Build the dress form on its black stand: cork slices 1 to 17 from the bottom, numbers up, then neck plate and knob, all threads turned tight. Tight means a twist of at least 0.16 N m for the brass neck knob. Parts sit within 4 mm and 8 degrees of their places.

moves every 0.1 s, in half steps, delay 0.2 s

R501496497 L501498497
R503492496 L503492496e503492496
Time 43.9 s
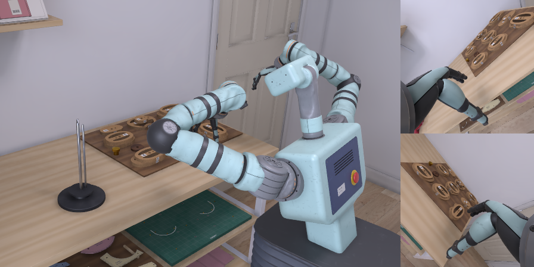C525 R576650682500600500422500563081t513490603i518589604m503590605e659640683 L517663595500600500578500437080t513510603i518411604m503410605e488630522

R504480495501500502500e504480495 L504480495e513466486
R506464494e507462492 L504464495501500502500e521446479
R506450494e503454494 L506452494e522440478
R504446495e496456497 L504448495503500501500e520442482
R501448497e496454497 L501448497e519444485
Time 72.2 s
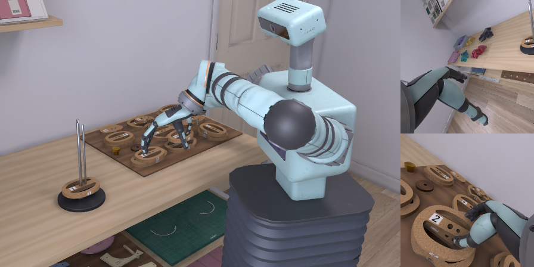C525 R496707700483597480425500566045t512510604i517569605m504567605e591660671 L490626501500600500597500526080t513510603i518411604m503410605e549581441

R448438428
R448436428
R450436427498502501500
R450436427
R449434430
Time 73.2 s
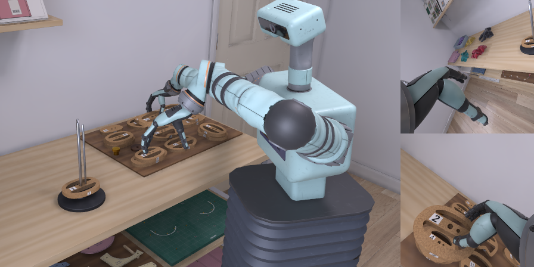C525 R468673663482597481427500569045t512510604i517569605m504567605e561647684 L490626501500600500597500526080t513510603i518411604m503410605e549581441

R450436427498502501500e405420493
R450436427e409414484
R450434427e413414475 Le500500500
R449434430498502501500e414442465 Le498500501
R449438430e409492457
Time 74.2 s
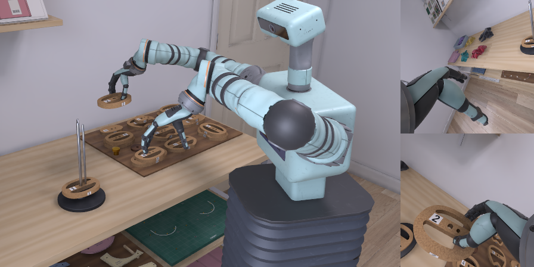C525 R439642624482597482430500571045t512510604i517569605m504567605e510621670 L490626501500600500597500526080t513510603i518411604m503410605e549581441

R441478411
R442486416e439514403
R451490429
R464494444
R481496470
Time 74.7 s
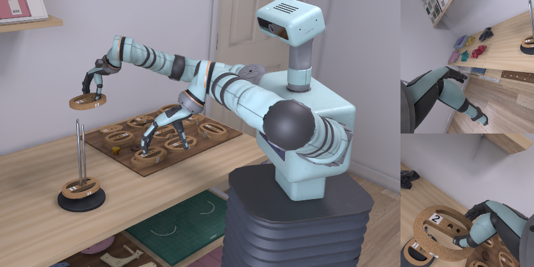C525 R423635603482597482429500571045t512510604i517569605m504567605e489622646 L490626500500600500597500526080t513510603i518411604m503410605e550581441

hold
hold
hold
hold
hold
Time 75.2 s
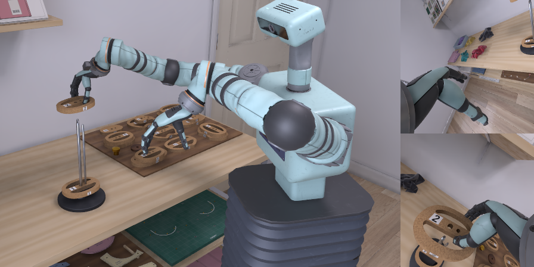C525 R416635593482597482429500571045t512510604i517569605m504567605e486623637 L490626500500600500597500526080t513510603i518411604m503410605e550581441

hold
R504498500
hold
hold
hold
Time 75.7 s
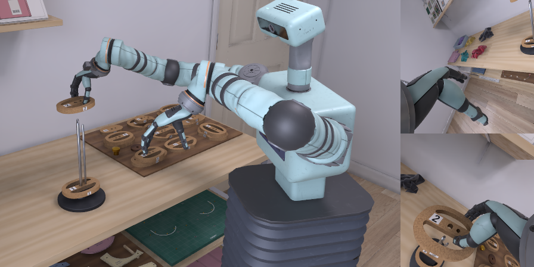C525 R416635593481597481429500571045t512510604i517569605m504567605e486623638 L490626500500600500597500526080t513510603i518411604m503410605e550581441

hold
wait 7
R506516503499504503500
R509536504497508504500
R509542504497508504500
R506536503497508504500
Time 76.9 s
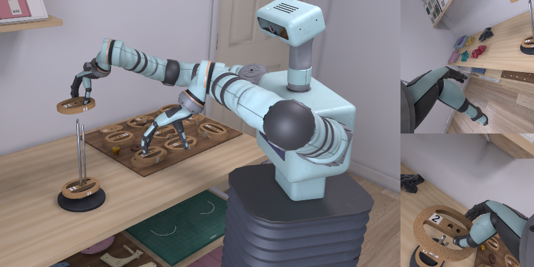C525 R417637594481596481430500572045t512510604i517569605m504567605e486624638 L490626500500600500597500526080t513510603i518411604m503410605e550581441

R505526502
R504518500
R503514501
R504512500
R504510500
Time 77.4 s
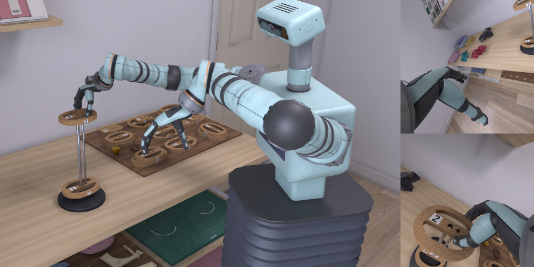C525 R417646594477595481434499575045t512510604i517569605m504567605e488629641 L490626500500600500597500526080t513510603i518411604m503410605e550581441

R503508501
R502506499
R502504499
R502504499
R502504499
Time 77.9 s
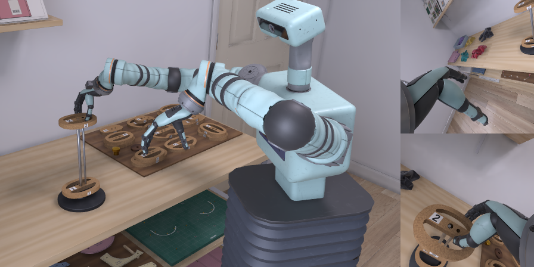C525 R417650594477596481434499575045t513510604i517569605m504567605e488631641 L490626500500600500597500526080t513510603i518411604m503410605e550581441

hold
hold
R503496501
hold
R503498501
R503506501
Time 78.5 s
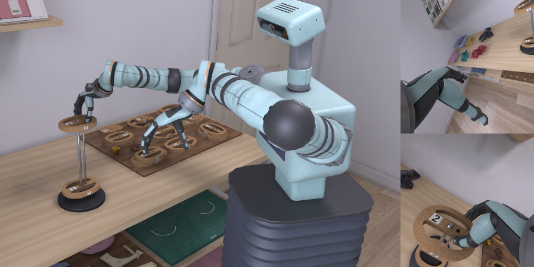C525 R417651594477596481434499575045t512510604i517569605m504567605e488631641 L490626500500600500597500526080t513510603i518411604m503410605e550581441

R503516501
R503532501
R503550501
R503566501
R503580501
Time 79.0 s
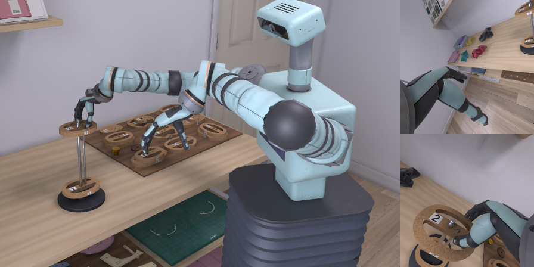C525 R417657594477596481434499575045t513510604i517569605m504567605e489634641 L490626500500600500597500526080t513510603i518411604m503410605e550581441

R503586501
R503590501
R503588501
R503588501
R503586501
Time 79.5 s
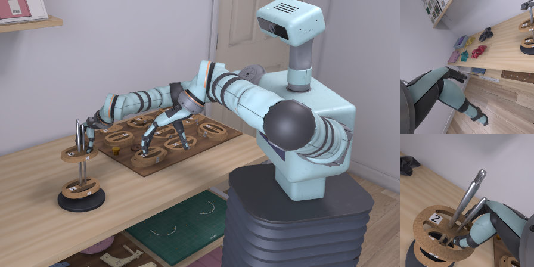C525 R417681594478596481434499575045t513510604i517569605m504567605e492644641 L490626500500600500597500526080t513510603i518411604m503410605e550581441

R503584501
R503570501
R503550501
R503532501
R503518501t502516498i500489499m500495500e498502497
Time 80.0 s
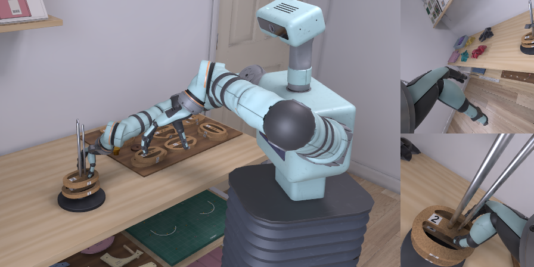C525 R417703594478596481434500575045t512510604i517569605m504567605e495654639 L490626500500600500597500526080t513510603i518411604m503410605e550581441

R503508501t501505500i500496500m500498500
R501500502t500499500i500501500m500501500
Rt499499500i500501500
Rt499499500i500502500m500502500
R502498499t500499500i500503500m500503500
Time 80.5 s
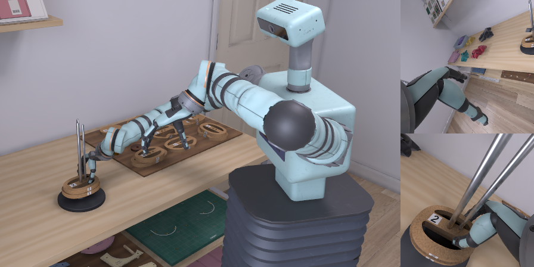C525 R417708594477596481434499575048t513508604i518570605m503567605e496655638 L490626500500600500597500526080t513510603i518411604m503410605e550581441

Rt500495500i500506500m500506500
Ri500503500
Rt500497500m500504500
R503486501
R503470501t500501500
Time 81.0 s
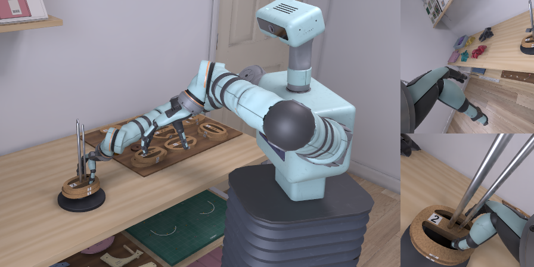C525 R417708594477596481434499575058t513503605i518575605m503573605e496656638 L490626500500600500597500526080t513510603i518411604m503410605e550581441

R512464509
R529470523
R547478540
R565486555
R572480563e543478577
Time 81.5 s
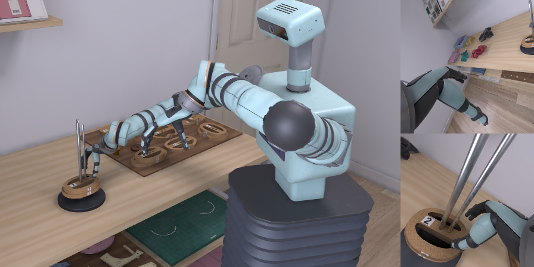C525 R421702598477595481434499575058t513504604i518574605m503574605e497654642 L490626500500600500597500526080t513510603i518411604m503410605e550581441

R571466561e542464575
R563446552e536454565
R546424538e523446549
R528408521
R514400508
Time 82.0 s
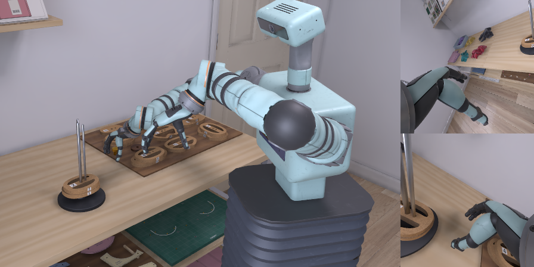C525 R439692613477595481434499575058t513504604i518574605m503574605e508646662 L490626501500600500597500526080t513510603i518411604m503410605e550581440

R504394503
R502394499
R502394499
R502394499
R502396499
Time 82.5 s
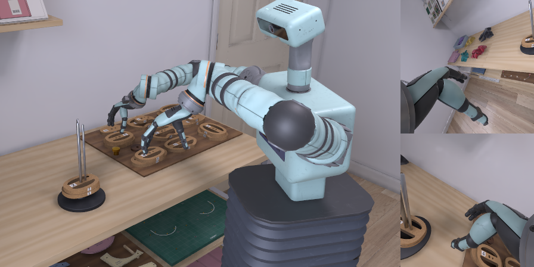C525 R441665615477595481434499575058t513504604i518574605m503574605e508631668 L490626500500600500597500526080t513510603i518411604m503410605e550581441

R502396499
R502408499
R503426498
R504450500
R503476501
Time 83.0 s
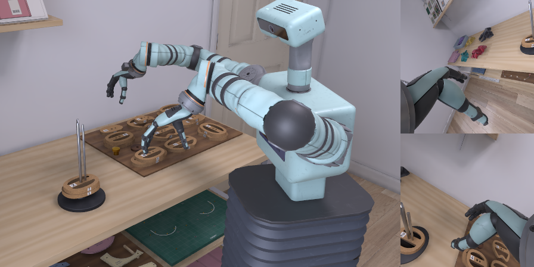C525 R441639615477595481434499575058t513504604i518574605m503574605e506617667 L490626500500600500597500526080t513510603i518411604m503410605e550581441

hold
R502496499
hold
B501498504
B504494513
B509488527
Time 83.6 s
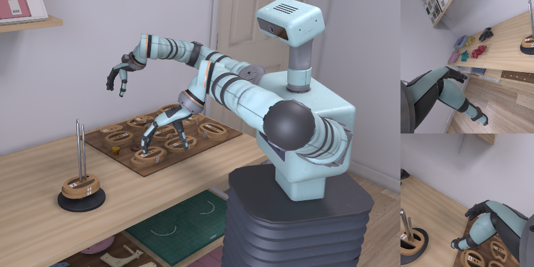C525 R441634615477596481434499575058t513504604i518574605m503574605e506613666 L490626500500600500597500526080t513510603i518411604m503410605e550581441

B513482541
B517477553
B520473562
B522470569
B523469571
